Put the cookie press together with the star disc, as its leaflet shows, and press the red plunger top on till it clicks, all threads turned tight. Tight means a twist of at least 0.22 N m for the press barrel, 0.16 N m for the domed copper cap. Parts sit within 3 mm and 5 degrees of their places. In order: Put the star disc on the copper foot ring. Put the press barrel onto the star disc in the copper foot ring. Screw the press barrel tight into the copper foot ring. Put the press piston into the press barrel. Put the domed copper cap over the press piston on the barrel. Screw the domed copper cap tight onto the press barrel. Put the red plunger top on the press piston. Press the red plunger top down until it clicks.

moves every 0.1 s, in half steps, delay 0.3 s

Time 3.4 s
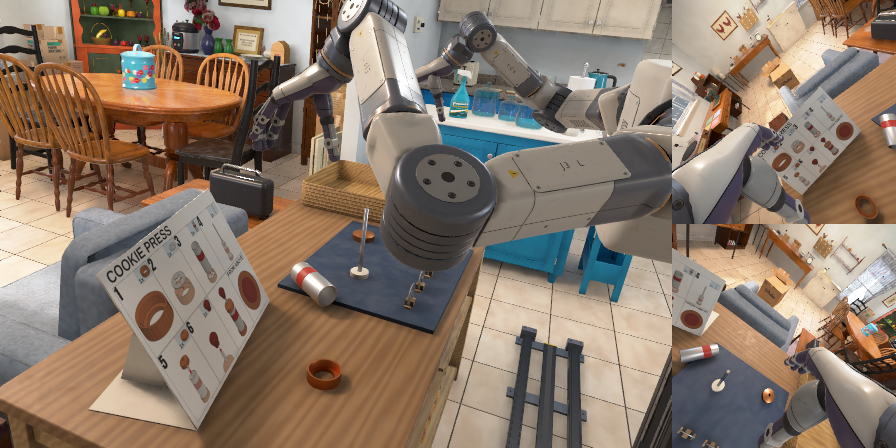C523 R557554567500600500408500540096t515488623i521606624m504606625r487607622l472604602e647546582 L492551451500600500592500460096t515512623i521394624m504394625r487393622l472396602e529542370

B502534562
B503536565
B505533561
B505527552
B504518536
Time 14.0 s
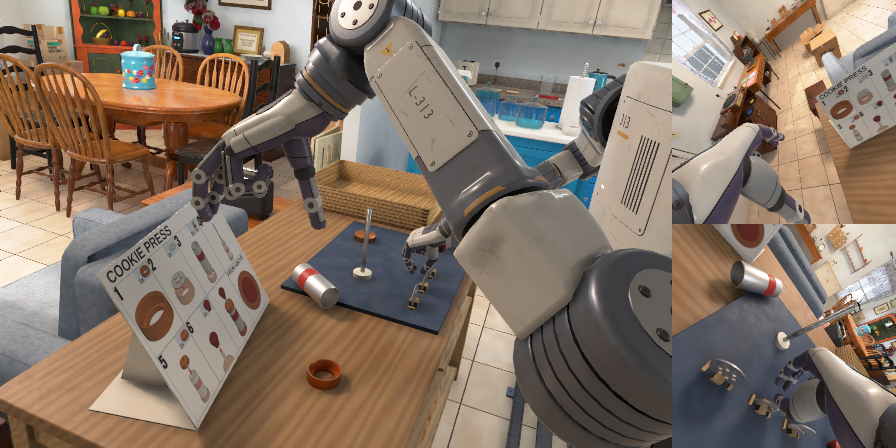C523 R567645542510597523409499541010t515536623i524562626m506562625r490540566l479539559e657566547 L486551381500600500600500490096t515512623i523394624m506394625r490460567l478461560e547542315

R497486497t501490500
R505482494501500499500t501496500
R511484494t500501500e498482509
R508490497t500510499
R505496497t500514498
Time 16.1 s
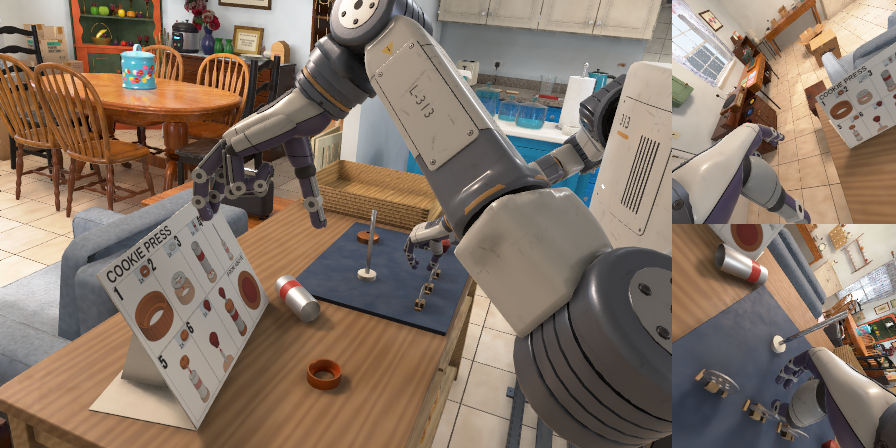C523 R569641540511597523409500541023t515528624i524565626m506566625r490540566l479539559e658562549 L486551381500600500600500490096t515512623i523394624m506394625r490460567l478461560e547542315

R515500498500498500500
R510500498
hold
hold
hold
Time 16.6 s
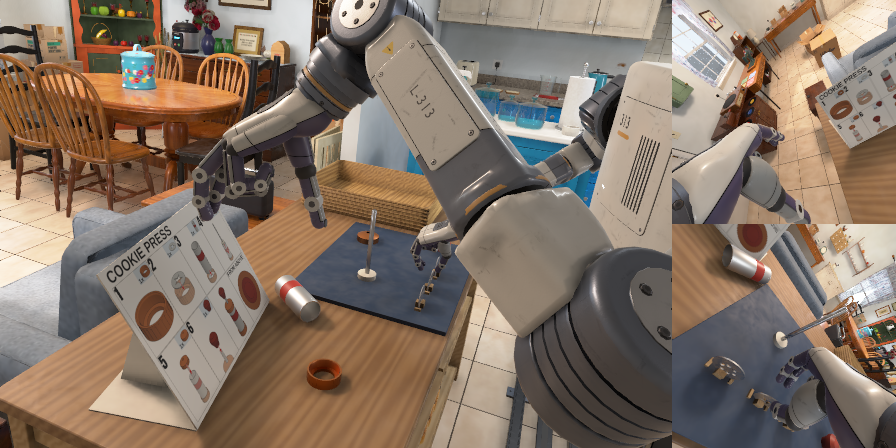C523 R573642539510597523408500539025t515527624i524567626m506567625r490540566l479539559e662560548 L486551381500600500600500490096t515512623i523394624m506394625r490460567l478461560e547542315

R501504501t500504499i500498499m500498499
R503508503t501512497i499493498m500494498r500500498l500500499
R503512503t500505499i500497499m500498499r500500499l501500500
R502516504t501512497i499494499m500495499r500500498l500500498
R502518504t500495502i501501501m500501501r500500501l500500501
R502518504t500503500i500499500m500498500r499500500l500500499
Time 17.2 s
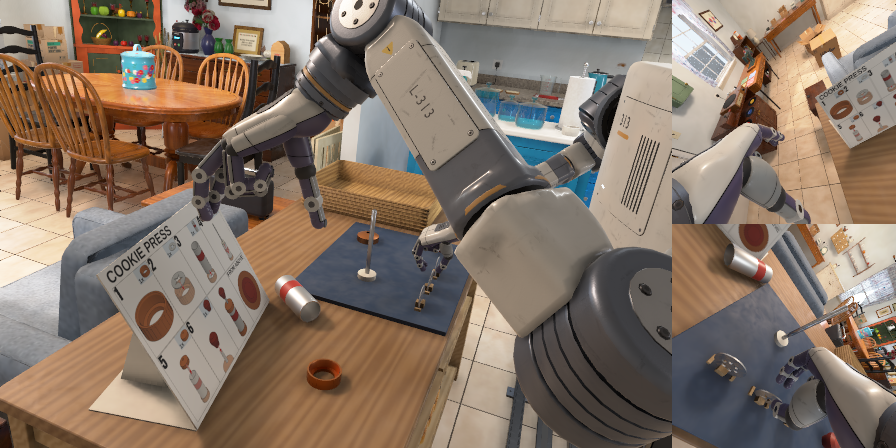C523 R574642539510597523408500538018t515531623i523565625m506565624r490540566l479539559e662560547 L486551381500600500600500490096t515512623i523394624m506394625r490460567l478461560e547542315

R502512504t499492502i501503501m500502501r500500501l500500501
R500508503
hold
hold
hold
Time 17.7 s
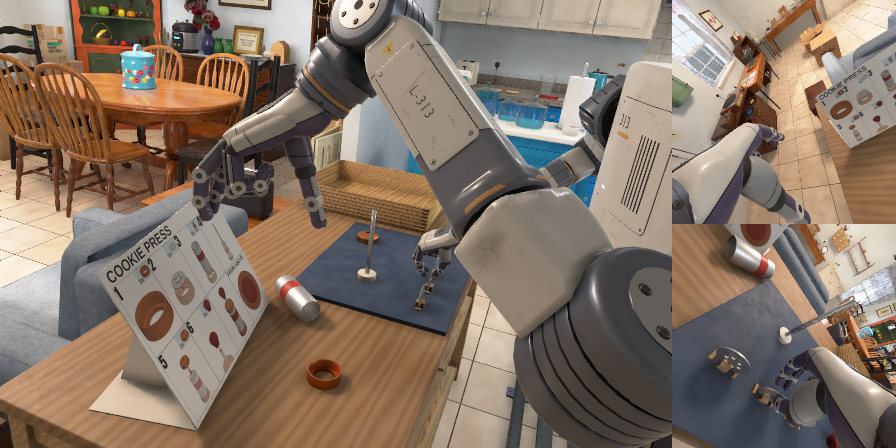C523 R574646541510597523408500538012t515535623i523562625m506562624r490540565l478539559e663562546 L486551381500600500600500490096t515512623i523394624m506394625r490460567l478461560e547542315

Rt500505500i500496500m500496500
hold
Rt500505500i500495500m500496500
Rt500504500i500495500m500496500
Rt500504500i500495500m500496500
Rt500504500i500495500m500496500
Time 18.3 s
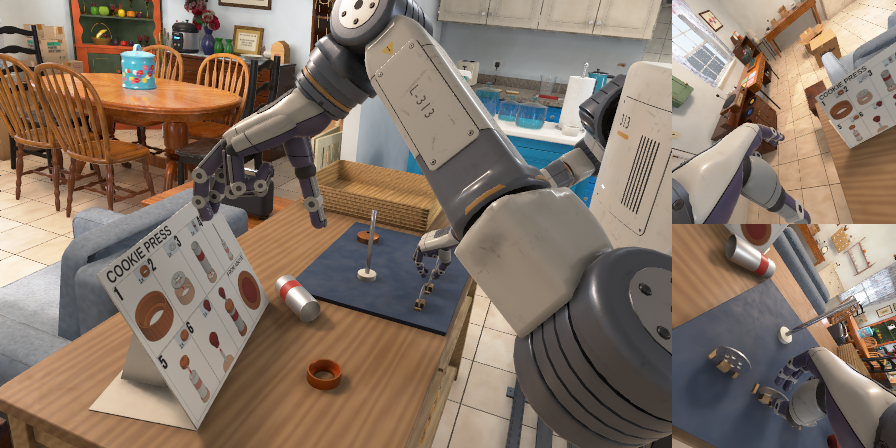C523 R574647541510597523408500538013t515533624i524561625m506561625r490540566l478539559e663563546 L486551381500600500600500490096t515512623i523394624m506394625r490460567l478461560e547542315

Rt500504500i500495500m500495500
Rt500504500i500495500m500495500
R500498500t501500500i499499500m500498500
R501492499t501508497i498497498m500498498r500500499
R500482500t502516494i498493497m499495497r500500497l501500497e498482509
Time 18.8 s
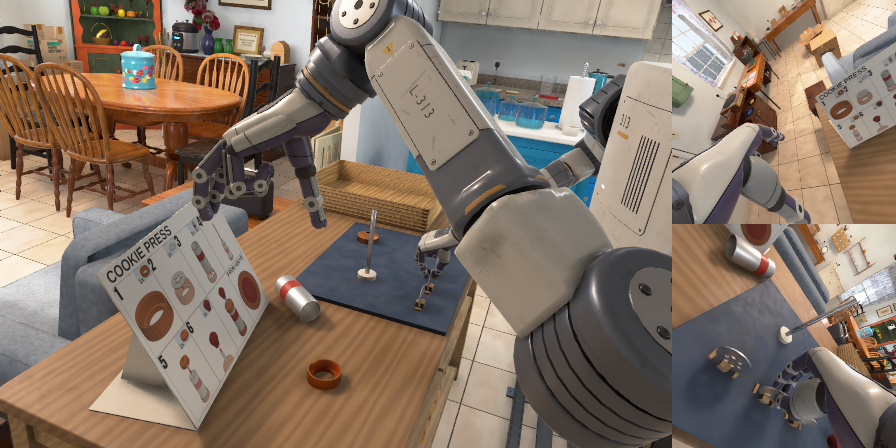C523 R574647541510597523408500538001t515539624i524554626m506555625r490540566l478539559e663563546 L486551381500600500600500490096t515512623i523394624m506394625r490460567l478461560e547542315

R500472500t502520492i498491496m499493496e496474513
R496464499m499492496r500500497
R488460492500500497500i497490496m500491496r500500497l501501498
R469460478497498495500l501501498
R444464464492498491500i498490496r500500497l500500498
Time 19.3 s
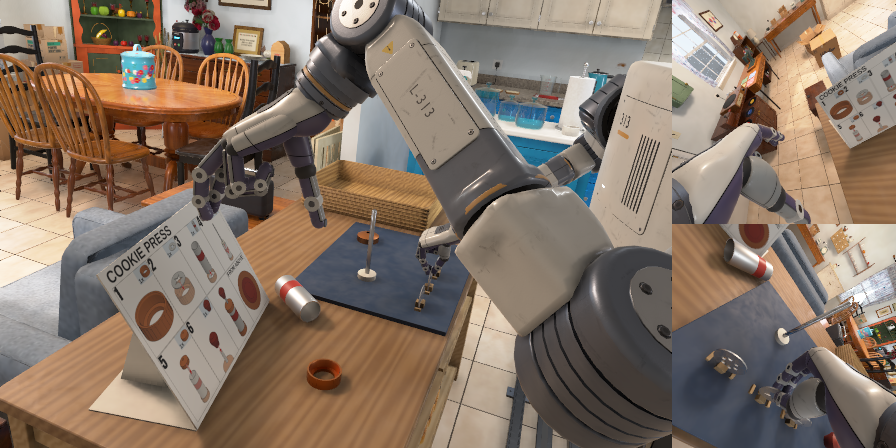C523 R574643541510597523408500538000t515541624i524553625m506554625r490540563l479539557e662560547 L486551381500600500600500490096t515512623i523394624m506394625r490460567l478461560e547542315

R431470454492498488500l500500498
R428476455492498488500r500501497l500500498e415542508
R431482452491498486500e429566490
R429486447491498486500l500501498
R422488441489496485500r499501499
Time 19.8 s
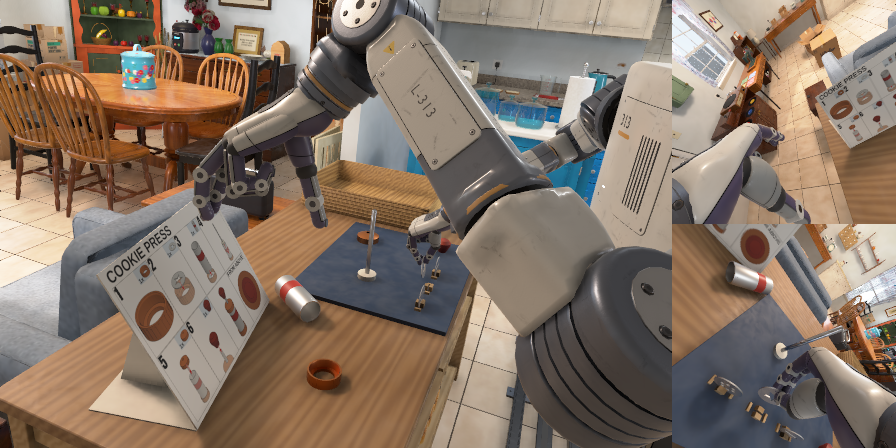C523 R565634534515597520407507537000t515541624i524552625m507553625r491540559l479540554e650558553 L486550381500600500600500491096t515512623i523394624m506394625r490460567l478461560e547542315

R415490433488496484500
R411490429488496484500
R411492423488496484500m498491495r500501499l500501499
R416496420488496481500
R420498415488496481500
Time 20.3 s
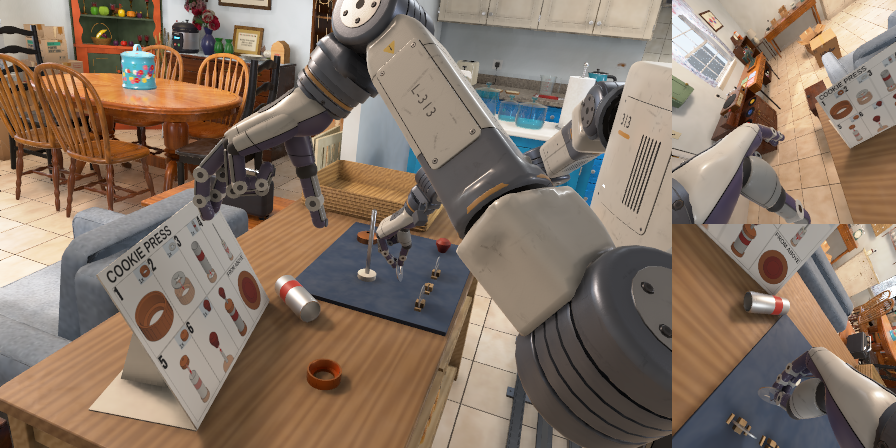C523 R547631520528595512409522534000t515541624i524552625m507553625r490541557l479541551e629578546 L487550381500600500600500490096t515512623i523394624m506394625r490460567l478461560e547542315

R424500417488496481500
R428504412486496480500
R432508408486496477500
R439510403486496477500
R445514400486496477500
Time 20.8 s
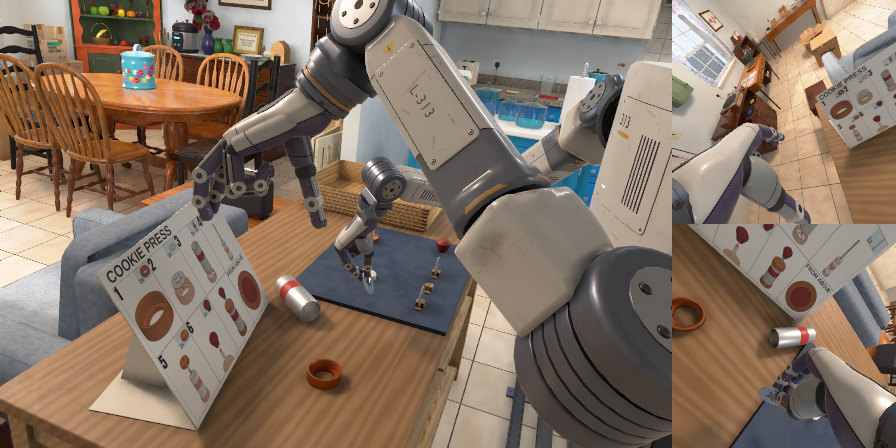C523 R526630499543590503413540527000t515541624i524552625m505553625r490542556l478542551e599591529 L486551381500600500600500490096t515512623i523394624m506394625r490460567l478461560e547542315

R453520399486496477500
R460528397487496478500
R469536400487496478500e439478419
R476546409489498479500e442468433
R483550432491498484500e456470444
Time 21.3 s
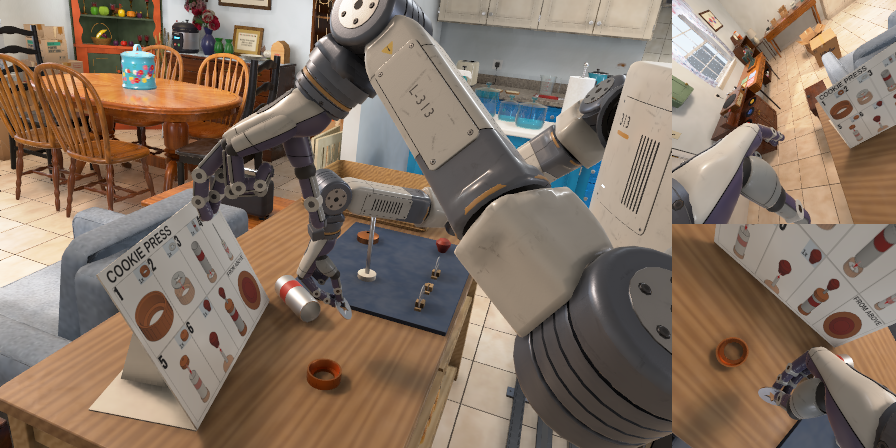C523 R512633475561579494423561518000t515541624i524552625m505553625r490542556l478542551e576591507 L486551381500600500600500490096t515512623i523394624m506394625r490460567l478461560e547542315

R491546459e474486460
R496536483497500497500
R498524496
R501514499
R500506500
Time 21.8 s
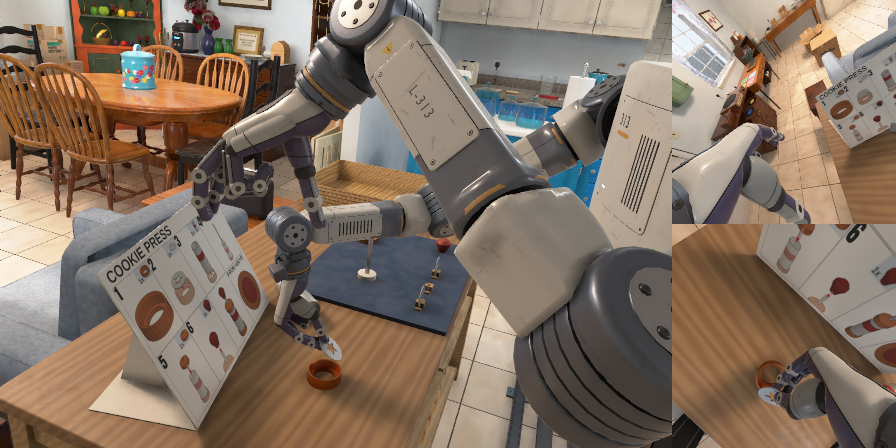C523 R506643454574567490434574510000t515541624i524552625m505553625r490542556l478542551e563585490 L486551381500600500600500490096t515512623i523394624m506394625r490460567l478461560e547542315

hold
Rt501518492r500501500
hold
hold
hold
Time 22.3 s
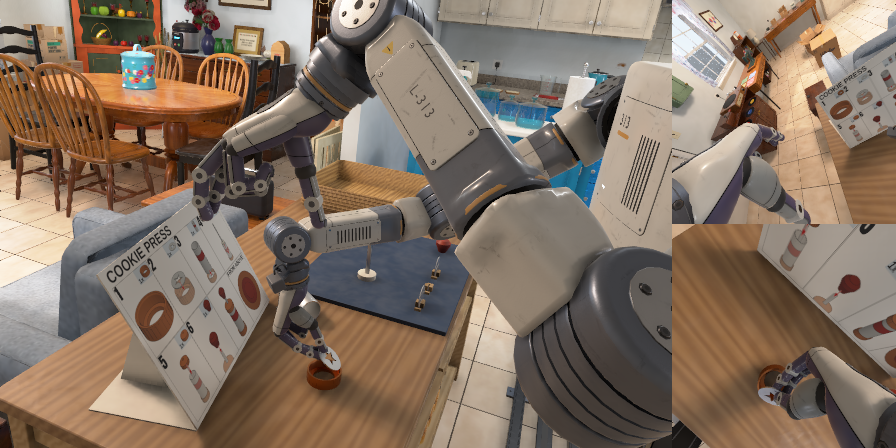C523 R506647454574567489434574510000t515541624i524552625m505553625r490542556l478542551e563585489 L486551381500600500600500490096t515512623i523394624m506394625r490460567l478461560e547542315

hold
R500502500500500503500
R500506500500500506500
R501512501502500510500
R503514500501500511500
R501516499500500508500
